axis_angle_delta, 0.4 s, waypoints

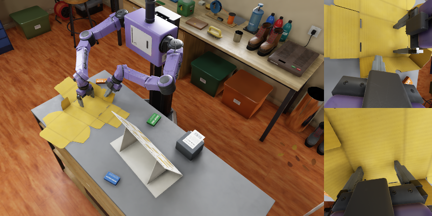R 575 -51 835, 0 0 -100, 98 22 0, 92. L 470 30 872, 53 -22 -82, 5 -96 29, 0. Base. Camera 1099 1035 2065, -51 -42 -75, -69 73 6

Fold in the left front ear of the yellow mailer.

right position: 0.0 0.0 -1.4; rotation: 0.53 -0.84 -0.16 0.3; gripper: 9.2
left position: -0.4 2.9 5.2; rotation: -0.29 0.95 -0.14 0.6; gripper: 1.3
base: 0.0 0.0 0.0
